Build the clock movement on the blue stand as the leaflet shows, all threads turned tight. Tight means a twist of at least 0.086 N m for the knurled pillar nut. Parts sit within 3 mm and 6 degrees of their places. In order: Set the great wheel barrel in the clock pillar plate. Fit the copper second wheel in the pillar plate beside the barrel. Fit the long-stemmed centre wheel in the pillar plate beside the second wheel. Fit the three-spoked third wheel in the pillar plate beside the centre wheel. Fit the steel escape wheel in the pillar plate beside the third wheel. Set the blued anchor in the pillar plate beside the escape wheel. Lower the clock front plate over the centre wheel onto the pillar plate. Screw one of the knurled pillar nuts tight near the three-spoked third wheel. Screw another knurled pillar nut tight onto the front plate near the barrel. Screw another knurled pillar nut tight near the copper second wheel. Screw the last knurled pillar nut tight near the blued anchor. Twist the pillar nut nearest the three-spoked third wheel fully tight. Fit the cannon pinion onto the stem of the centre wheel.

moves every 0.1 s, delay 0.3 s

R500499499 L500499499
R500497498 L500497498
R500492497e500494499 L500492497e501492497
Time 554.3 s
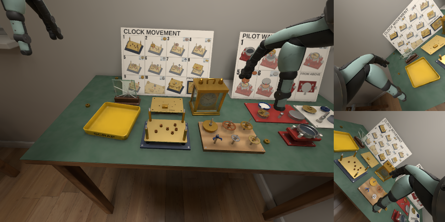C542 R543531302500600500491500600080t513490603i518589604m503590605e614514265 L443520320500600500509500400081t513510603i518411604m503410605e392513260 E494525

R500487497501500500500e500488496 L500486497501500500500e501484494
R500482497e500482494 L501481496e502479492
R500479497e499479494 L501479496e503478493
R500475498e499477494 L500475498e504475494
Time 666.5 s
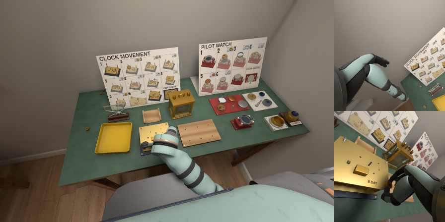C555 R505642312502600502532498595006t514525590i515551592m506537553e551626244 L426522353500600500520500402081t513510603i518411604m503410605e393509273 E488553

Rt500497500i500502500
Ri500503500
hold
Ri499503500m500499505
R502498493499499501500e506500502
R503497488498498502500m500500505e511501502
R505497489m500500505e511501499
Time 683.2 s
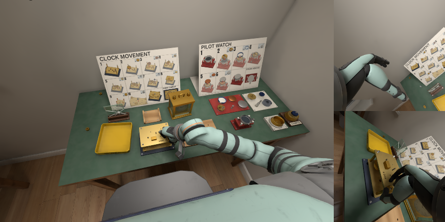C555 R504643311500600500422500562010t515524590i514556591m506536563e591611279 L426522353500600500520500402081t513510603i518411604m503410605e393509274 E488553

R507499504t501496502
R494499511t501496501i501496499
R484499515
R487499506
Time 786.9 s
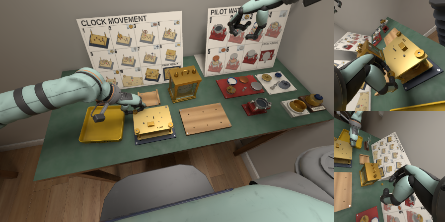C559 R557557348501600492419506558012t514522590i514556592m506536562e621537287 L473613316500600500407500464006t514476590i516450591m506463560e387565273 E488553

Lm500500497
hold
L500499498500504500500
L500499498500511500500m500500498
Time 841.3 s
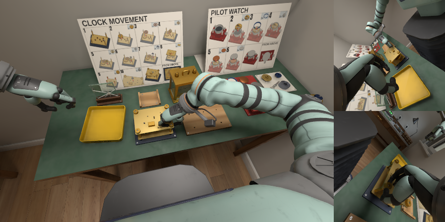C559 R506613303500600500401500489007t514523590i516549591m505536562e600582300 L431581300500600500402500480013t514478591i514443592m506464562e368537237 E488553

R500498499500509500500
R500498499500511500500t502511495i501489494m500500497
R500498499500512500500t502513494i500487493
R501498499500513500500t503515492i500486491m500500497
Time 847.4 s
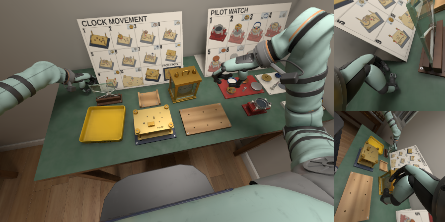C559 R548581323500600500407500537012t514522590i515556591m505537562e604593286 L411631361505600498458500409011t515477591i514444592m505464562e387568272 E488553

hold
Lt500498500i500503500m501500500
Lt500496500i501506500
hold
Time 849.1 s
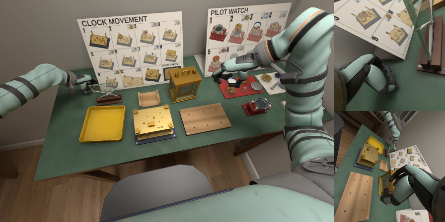C559 R548581323500600500407500537012t514522590i515556591m505537562e604593286 L411634361505600498458500409003t515474590i515452592m506464559e388569272 E488553

L500492499
L499484499m500500498
L493475500
R500498499 L487467501
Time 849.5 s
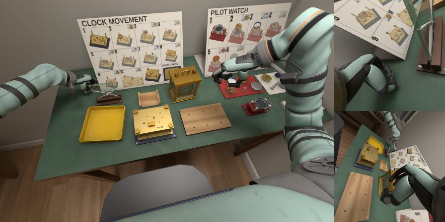C559 R548581323500600500407500537012t514522590i515556591m505537562e604593286 L411634361505600498458500409003t515474590i515453592m506463556e388569272 E488553

L484459502m500499499
L484453501
R500499499 L489450499
L497452495e493474497
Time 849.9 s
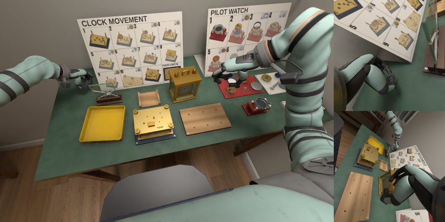C559 R548581323500600500407500537012t514522590i515556591m505537562e604593286 L408624362505600498458500409003t515474590i515453592m506463554e385564271 E488553

L507459491500502500500
L516468486500504500500
L528478481500507500500
L538487476500510500500
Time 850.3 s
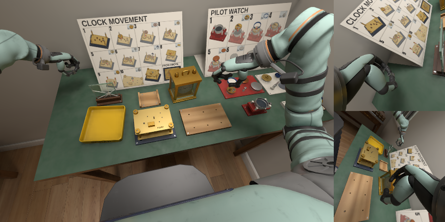C559 R548581323500600500407500537012t514522590i515556591m505537562e604593286 L404603362505600498458500409004t515474590i515453592m506463553e382553270 E488553

L543495474499512500500
L545500473499513499500
L546503473500513499500
L545503473500513499500
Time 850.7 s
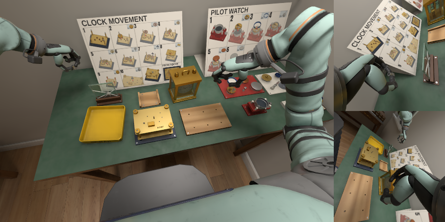C559 R548581323500600500407500537012t514522590i515556591m505537562e604593286 L415593354504600498449500414004t515474590i515453592m506463553e378547266 E488553

L545503473499513499500
L546503473499513499500
L545503473500513500500e507501510
L545502473500513500500
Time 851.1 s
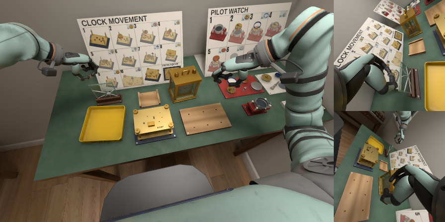C559 R548581323500600500407500537012t514522590i515556591m505537562e604593286 L432594344503600497435500424004t515474590i515453592m506463553e378548265 E488553

L545502473499513499500
L545503473499513499500
L544502474500512499500
L544503474500512500500
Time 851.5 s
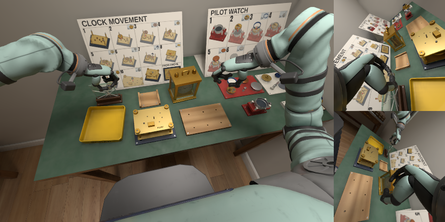C559 R548581323500600500407500537012t514522590i515556591m505537562e604593286 L454596331503600496420500439004t515474590i515453592m506463553e381548269 E488553

L542506475500511500500
L539508477500508499500
L531511482500505499500
L523513487
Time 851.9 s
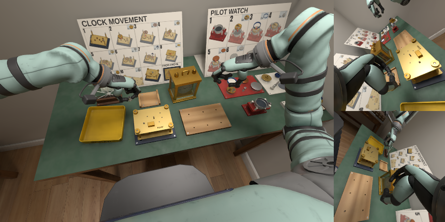C559 R548581323500600500407500537012t514522590i515556591m505537562e604593286 L473598319502600495410500456004t515474590i515453592m506463553e387551277 E488553

L516512491
L511510494
L507507496
L504503497
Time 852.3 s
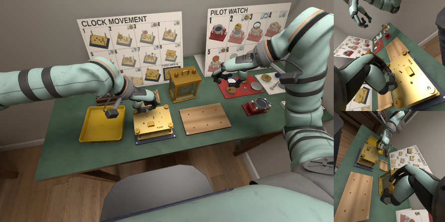C559 R548581323500600500407500537012t514522590i515556591m505537562e604593286 L487603312502600495407500463004t515474590i515453592m506463553e395555283 E488553

hold
L500499499
hold
L499499499
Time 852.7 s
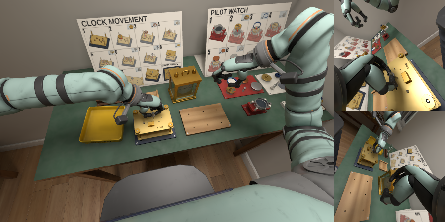C559 R548581323500600500407500537012t514522590i515556591m505537562e604593286 L491607310502600495407500463004t515474590i515453592m506463553e398558285 E488553

hold
Lt499494497
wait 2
Lt499495498
Lt499497499i501504498
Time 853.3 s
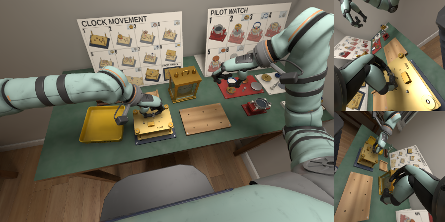C559 R548581323500600500407500537012t514522590i515556591m505537562e604593286 L491607310502600495407500463004t515474590i515453592m506463553e398559285 E488553

Lm500500501
Lm500500502
Lt501497499
Lm500500502
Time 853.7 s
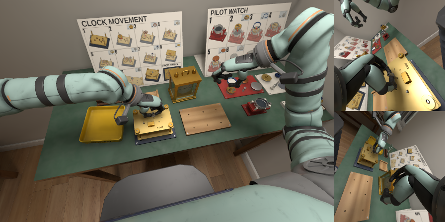C559 R548581323500600500407500537012t514522590i515556591m505537562e604593286 L491607310502600495407500463004t513474591i515453592m506463553e398559285 E488553

hold
L499499498
L499501498
L500504499501500500500
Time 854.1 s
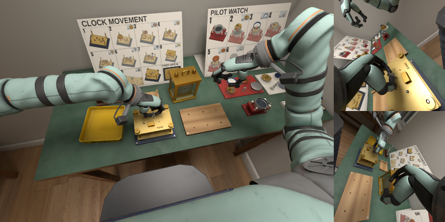C559 R548581323500600500407500537012t514522590i515556591m505537562e604593286 L491607310502600495407500463004t514474591i516453592m506463555e398559285 E488553

L500506499502500500500
L500506498502500500500
L500506498
L499506499
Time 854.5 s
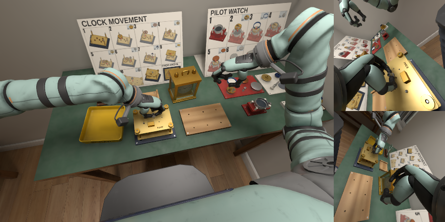C559 R548581323500600500407500537012t514522590i515556591m505537562e604593286 L491609310502600496407501463004t514474591i516453592m506463556e398559285 E488553

L499505499
L500503499
hold
hold
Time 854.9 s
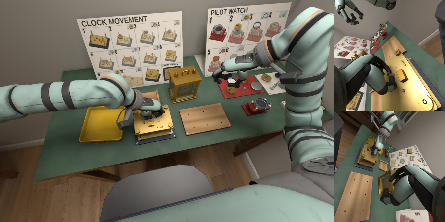C559 R548581323500600500407500537012t514522590i515556591m505537562e604593286 L491612310502600497407501463004t514474591i516453592m506463556e398562284 E488553

L499499499i500503499
Lt500499500i500501500
Lt500501500i500499500
Lt500502500i500498500
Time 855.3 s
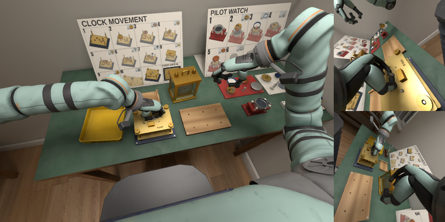C559 R548581323500600500407500537012t514522590i515556591m505537562e604593286 L492613310502600497407501463004t514474591i516453592m506463556e398563284 E488553

Lt500503500i500497500
Lt500504500i500494500m500500501
Li499493500m500501503
Lt501500500m500501504
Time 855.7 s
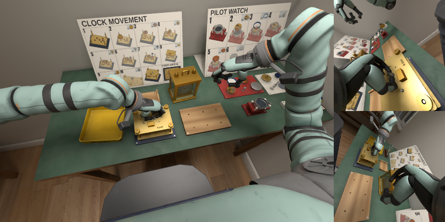C559 R548581323500600500407500537012t514522590i515556591m505537562e604593286 L491613310502600497407501463006t514476591i515452592m506463556e398563284 E488553

L500497499m500500504
L500489499m499500504
L499479498i500500499
L496469496
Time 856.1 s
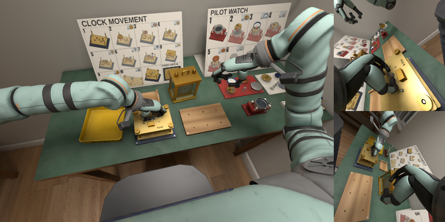C559 R548581323500600500407500537012t514522590i515556591m505537562e604593286 L491613310502600497407501463011t514478591i515445592m506464559e398563284 E488553

L491463494
L481462489
L472466484
L467473481
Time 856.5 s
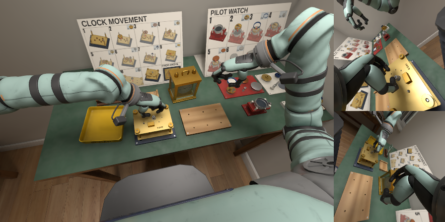C559 R548581323500600500407500537012t514522590i515556591m505537562e604593286 L491605310502600498407501463011t515477591i515444592m505464562e397557284 E488553

L467481481
L472487484
L478490487
L483492490
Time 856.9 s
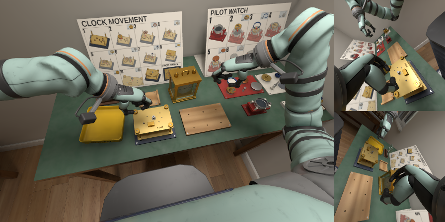C559 R548581323500600500407500537012t514522590i515556591m505537562e604593286 L478590303502600498407501463011t515477591i515444591m505464562e387546277 E488553

L488494493
L494496495
hold
hold
